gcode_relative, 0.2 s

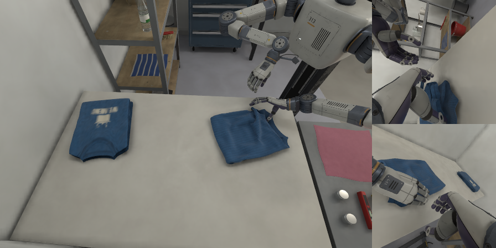R 394 3 897, 4 8 -100, 98 19 5, 47, tips 15 16 124, 21 78 126, 4 78 125, -12 78 121, -28 80 109. L 446 104 824, 66 -10 -74, -11 96 -24, 96, tips 13 12 122, 21 -106 124, 4 -107 125, -13 -106 121, -28 -104 102. Base. Camera 1064 439 1641, -24 -48 -84, -88 48 -2

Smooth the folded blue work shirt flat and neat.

T1 G91 G1 X0.0 Y0.0 Z0.0 A0.0 B0.0 C0.0 S46.6
T2 G91 G1 X0.4 Y-2.9 Z0.1
